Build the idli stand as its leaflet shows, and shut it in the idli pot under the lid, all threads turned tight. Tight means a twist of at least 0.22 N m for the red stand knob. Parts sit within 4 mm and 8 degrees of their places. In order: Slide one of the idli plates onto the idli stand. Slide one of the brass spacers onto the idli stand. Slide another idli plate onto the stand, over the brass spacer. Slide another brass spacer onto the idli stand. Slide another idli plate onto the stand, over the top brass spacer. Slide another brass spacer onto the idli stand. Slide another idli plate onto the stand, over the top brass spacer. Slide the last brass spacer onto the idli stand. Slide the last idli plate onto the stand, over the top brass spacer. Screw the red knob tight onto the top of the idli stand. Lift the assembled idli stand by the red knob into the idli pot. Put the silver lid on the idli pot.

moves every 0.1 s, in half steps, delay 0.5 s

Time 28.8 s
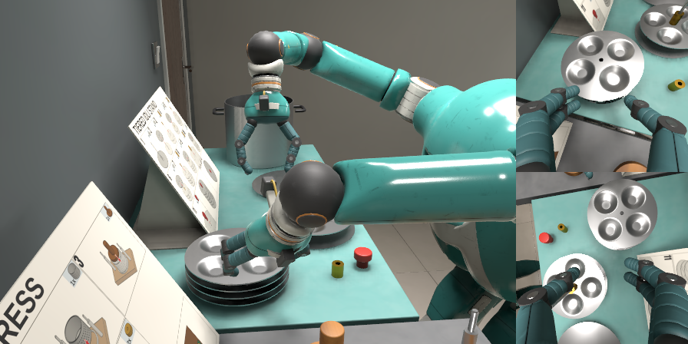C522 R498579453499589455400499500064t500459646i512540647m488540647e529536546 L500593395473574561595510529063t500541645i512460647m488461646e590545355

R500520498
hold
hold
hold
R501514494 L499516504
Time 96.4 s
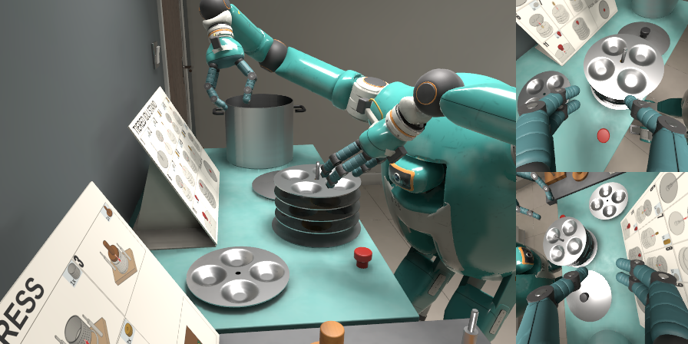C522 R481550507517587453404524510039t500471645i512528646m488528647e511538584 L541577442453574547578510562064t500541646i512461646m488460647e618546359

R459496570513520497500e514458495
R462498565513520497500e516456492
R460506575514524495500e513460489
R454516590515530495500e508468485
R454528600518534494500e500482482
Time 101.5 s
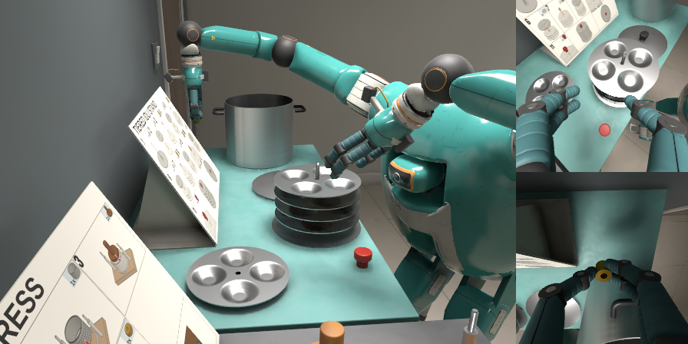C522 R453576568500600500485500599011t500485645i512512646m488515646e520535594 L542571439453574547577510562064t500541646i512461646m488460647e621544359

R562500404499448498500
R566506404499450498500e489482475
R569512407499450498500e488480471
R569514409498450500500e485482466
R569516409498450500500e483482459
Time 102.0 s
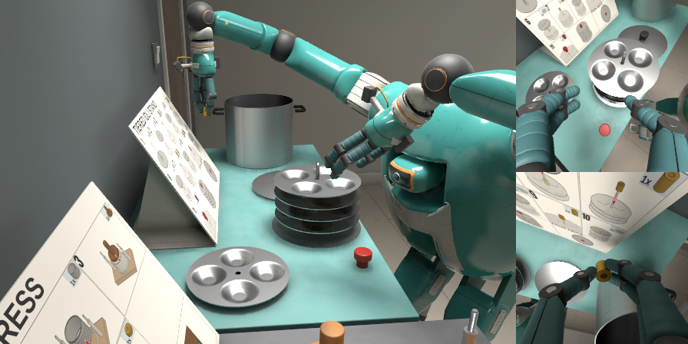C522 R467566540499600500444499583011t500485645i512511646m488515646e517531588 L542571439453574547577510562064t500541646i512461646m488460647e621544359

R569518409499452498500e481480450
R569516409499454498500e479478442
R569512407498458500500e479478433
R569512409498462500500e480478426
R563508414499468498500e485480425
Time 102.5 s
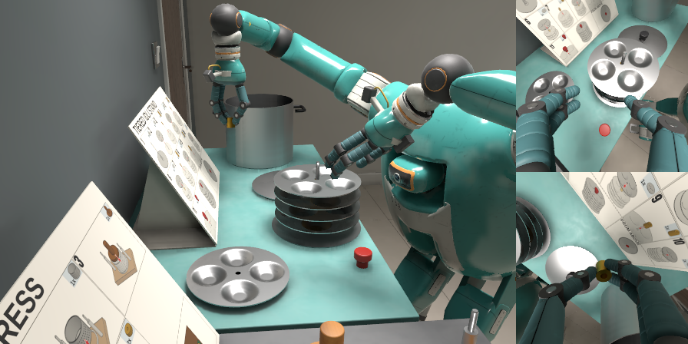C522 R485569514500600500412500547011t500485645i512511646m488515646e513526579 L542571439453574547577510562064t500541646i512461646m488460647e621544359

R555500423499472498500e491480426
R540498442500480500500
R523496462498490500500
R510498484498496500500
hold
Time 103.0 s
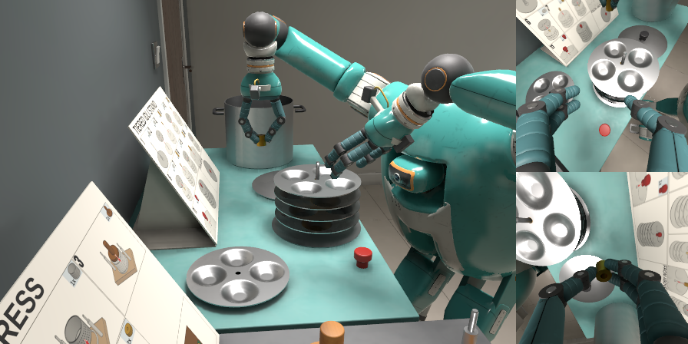C522 R504572489500600500400500508011t500485645i512511646m488515646e508520560 L542571439453574547577510562064t500541646i512461646m488460647e621544359

hold
hold
B500501499
B499505493
B497511483
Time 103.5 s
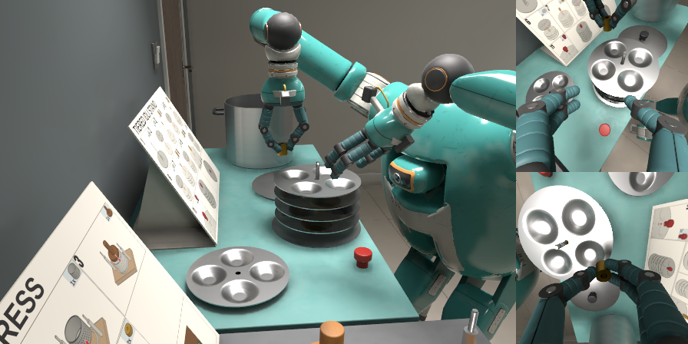C522 R512572477500600500400500495011t500485645i512511646m488515646e507518551 L542571439453574547577510562064t500541646i512461646m488460647e621544359

Rm500490496 B495519471
R503498497 B493525461
B492530454
B492532452
B493531453
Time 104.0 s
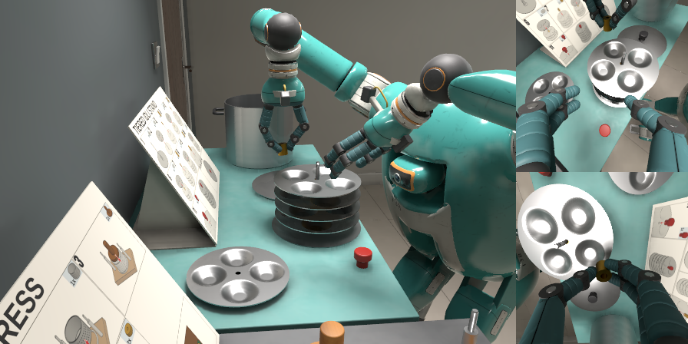C522 R513572478500600500400500497011t500485645i512511646m488515646e510518552 L542571439454574548579510561064t500541646i512461646m488460647e619544357

B493528457
B494523464
B496516474
B498508486
hold
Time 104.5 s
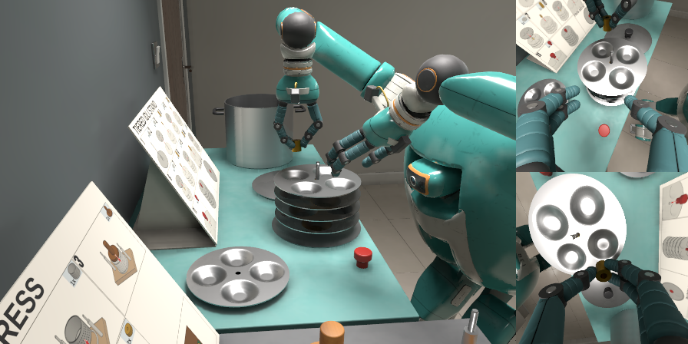C522 R522572484500600500401500514011t500485645i512511646m488514646e532518557 L544571441463574556588510546064t500541646i512461646m488460647e606544347

hold
hold
hold
hold
hold
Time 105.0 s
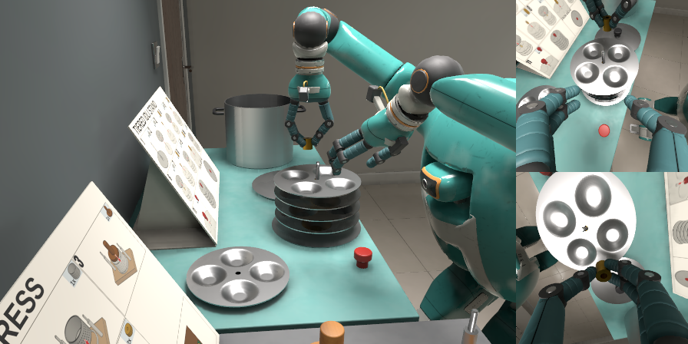C522 R526572486500600500403500523011t500485645i512511646m488514646e542518559 L545571441467574559592510539064t500541646i512461646m488460647e598544343

L500500500
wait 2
R503488486
R507476471
R511466453
R514462440
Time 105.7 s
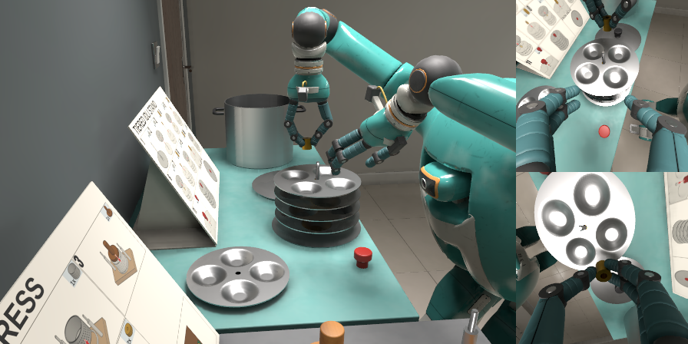C522 R526572486500600500403500523011t500485645i512511646m488514646e542518559 L545571442467574558592510539064t500541646i512461646m488460647e599544343

R514474440
R512494449i500493497m500489495e497486452
R507516471e496496474
R504532491e494506492
R500538498
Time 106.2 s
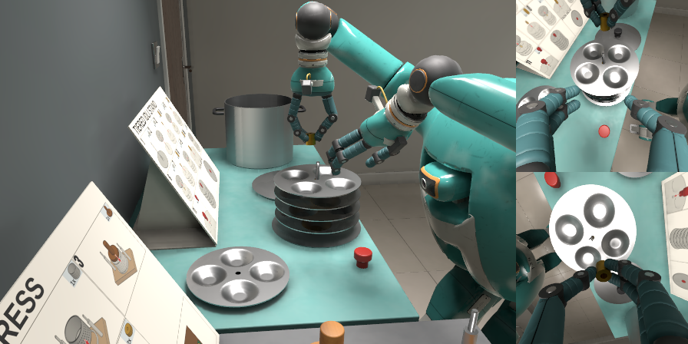C522 R528566479500600500403500523011t500485645i512511646m488514646e541515553 L545571442467574558592510539064t500541646i512461646m488460647e599544343

R500530500
R502518500
hold
hold
hold
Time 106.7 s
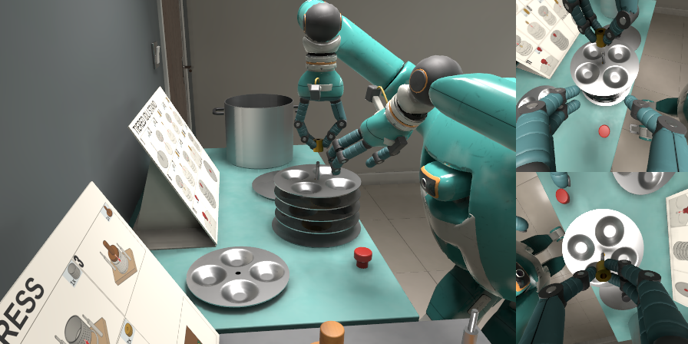C522 R530569469500600500403500523011t500485645i512511646m488514646e540513543 L545571442467574558592510539064t500541646i512461646m488460647e599544343

R498500501
R497502503
R499504504
R501508502
R500512500
R500512500
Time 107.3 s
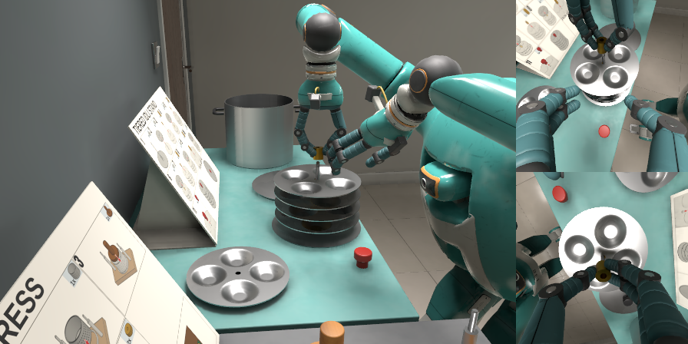C522 R530572469500600500403500523011t500485645i512511646m488514646e539515543 L545571442467574558592510539064t500541646i512461646m488460647e599544343

R500510500
R500510500t500507498i500496499m500493498
R500512500
R500512500t500508497
R500510500
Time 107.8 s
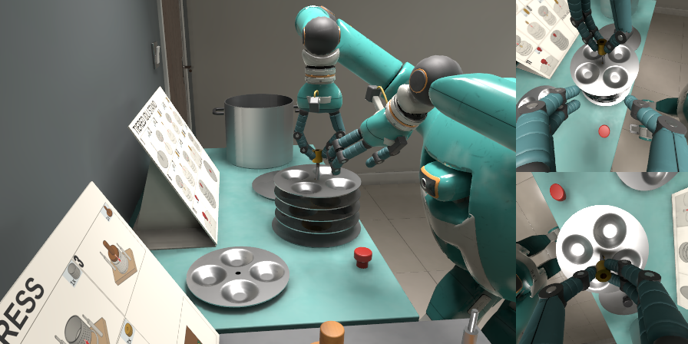C522 R530574470500600500403500523011t500485645i512511646m488514646e538516544 L545571441467574558592510539064t500541646i512461646m488460647e599544343

R500512500
R500512500
R500512502
R500512502
R500512502m500493497
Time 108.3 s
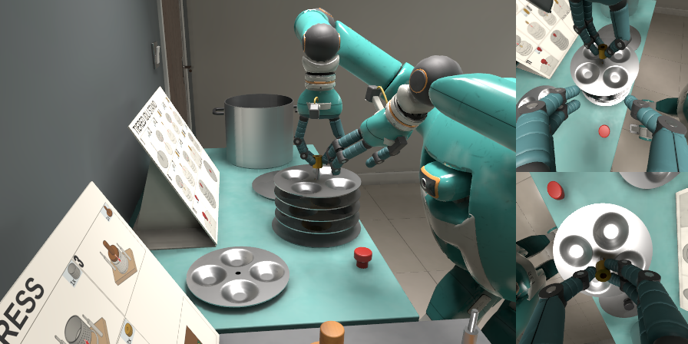C522 R530577470500600500403500523011t500484645i512511646m488514646e537517544 L545571441467574558592510539064t500541646i512461646m488460647e599544343

R500512502t500510496i500495498m500492497
R498512501t500511495i500494497m500491496
R500510502t500512495i500493497e500500498
R500510502e502498500
R500510502
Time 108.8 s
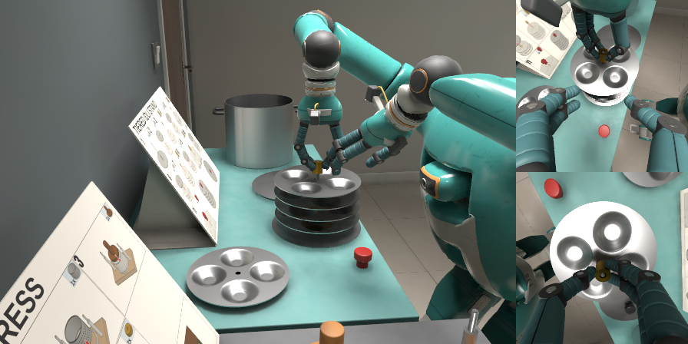C522 R530580470500600500403500523011t500484645i512511646m488514646e537518544 L545571441467574558592510539064t500541646i512461646m488460647e599544343

Ri500494498
hold
hold
Rt500508497i500496498m500494498 L488506489500502502500
R500498502t500502500i500499500m500499500 L475512474
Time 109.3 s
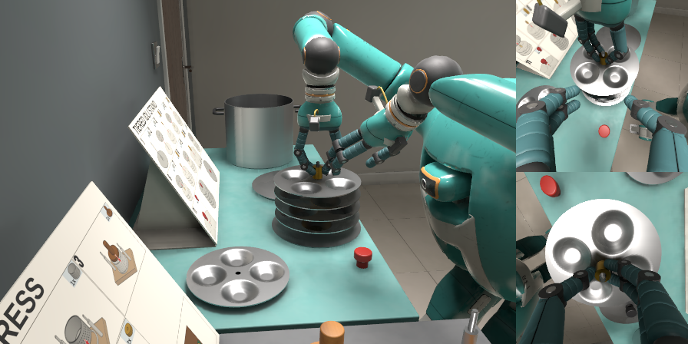C522 R530584470499600500403499523011t500484645i512511646m488513645e536519543 L545571441467574558592510539064t500541646i512461646m488460647e599544343

Rt500499500i500501500m500501500 L457518455500502500500
Rt500498500i500502500m500502500 L440524441498504500500
R500500500t500497500i500503500m500503500 L428530430498504501500
R500496500t500495500i500507500m500506500 L423532424500504502500
R500480500t500487500i500517500m500515501 L422534420500504502500e492520500
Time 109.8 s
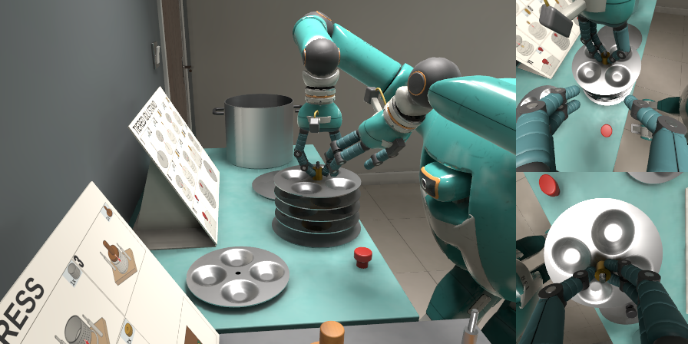C522 R530584470499600500403499523012t500484646i512511646m488514645e536519543 L542572439467574559592511538064t500541646i512461646m488460647e600546342

R499464498t500480499i500523500m500522501 L422536422498506501500
R493456494498500500500t500483499i500520500 L424540423498506501500
R482458488494498499500m500511500 L425544425498506501500
R461470474485494501500m500505500 L427548427497506503500
R438490459477490503500 L434552433497508503500
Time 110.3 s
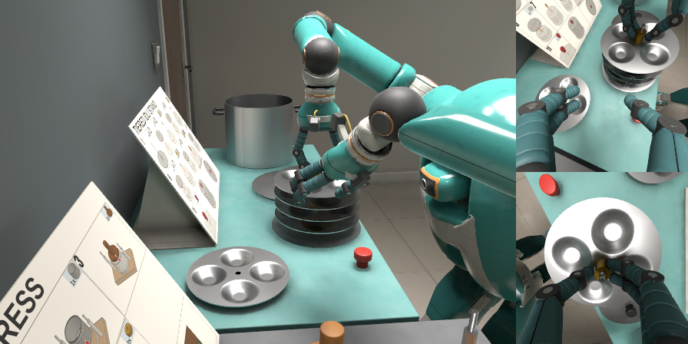C522 R530583470500600500403500523022t500479646i512517646m488519645e536519544 L525579422469574560593511534064t500541646i512461646m488460647e601552341

R417512450470488505500e481532495 L451554447498508501500
R408528446466486506500e478538497 L469554466498506501500
R408542447463486508500 L487544485
R411554450460486511500 L497530495500500502500
R419570458456484514500 L500520500
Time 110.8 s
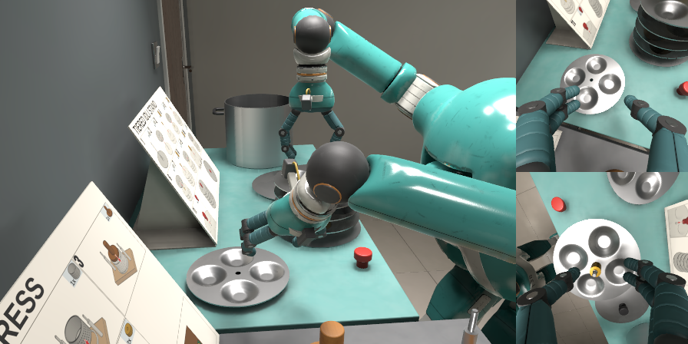C522 R522573464499599489402501518063t500459645i512539646m488539646e536519543 L503593399473574562596513526064t500541646i512461646m488460647e591562344

R429580469451484515500
R448580484453486516500
R471572493462488514500
R488556497477494509500
R499538498e500522510
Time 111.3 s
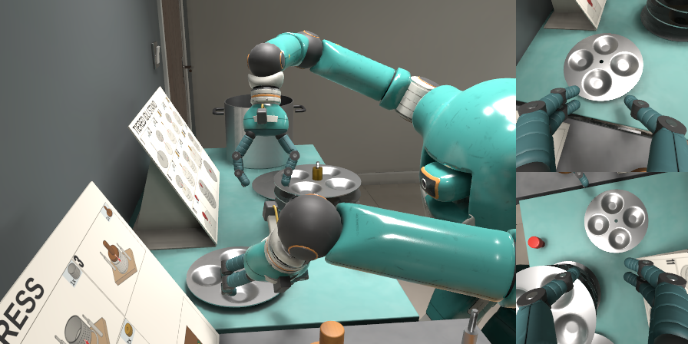C522 R497585450495589456400496504063t500459645i512540646m488539647e529535544 L499603394474574563596514524064t500541646i512461646m488460647e588567346

R500520498e499504498
Re500502500
hold
hold
R501514496 L499516506
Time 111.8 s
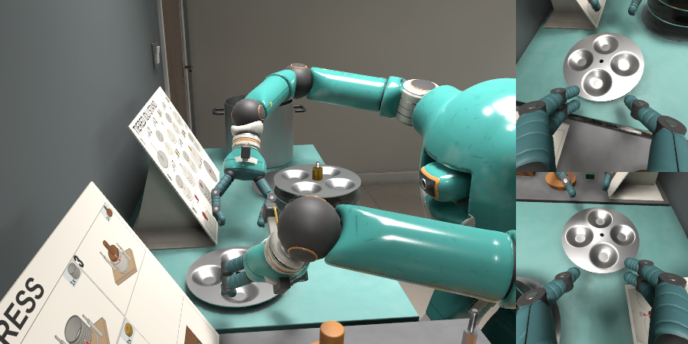C522 R489602447492574433401486497063t500459645i512540646m488539647e526552552 L499603394474574562596514524064t500541646i512461646m488460647e588567346

R502530492 L500532510
R501538494 L500540508
R499536496 L499536504
R500528498 L500530502
R502520499 L500522502
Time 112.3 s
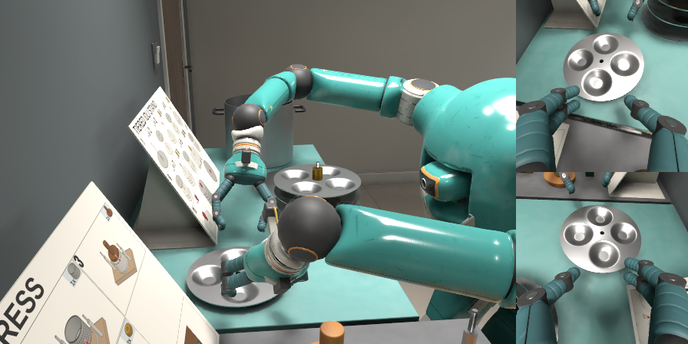C522 R489603447492574433401486497063t500459645i512540646m488539647e526553552 L499604395474574562596514524064t500541646i512461646m488460647e588567346

R501510494 L498510508
R501504488 L499502512
R501500486e497494487 L499502514e496494501
R501498488e498492489 L497500512
R501488494e500492498 L498490508
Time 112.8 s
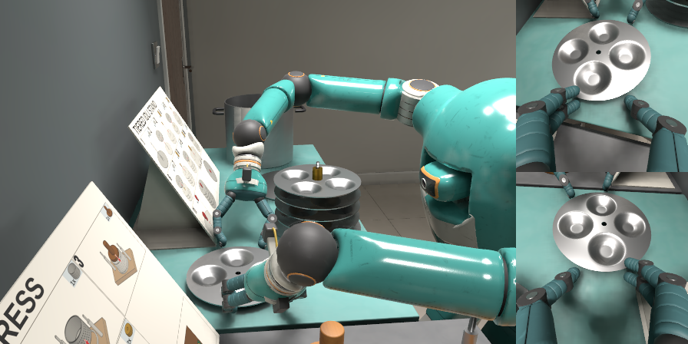C522 R489613445492574433401486497063t500459645i512540646m488539647e525557551 L499613396474574562596514524064t500541646i512461646m488460647e588572346

R501474496e500488498 L500476508
R504460499t500500501e503482505 L504460509m500501500
R508442502498498500500e506472510 L506444512
R511426507 L508426516m500502500
R512408509 L510408519
